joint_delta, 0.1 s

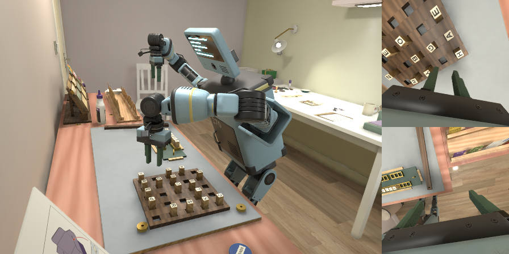R joints 168 62 -105 105 -55 116 -132, 365 -350 1258, 0 0 -100, 0 -100 0, 110. L joints 146 42 -121 86 -65 84 80, 551 295 1075, 0 0 -100, 69 -72 0, 33. Torso joints 436. Base. Camera 761 1087 1509, -38 -86 -35, -92 39 4

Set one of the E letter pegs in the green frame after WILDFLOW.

R499500500500500500500500 L495512479433497504602500 B500500500
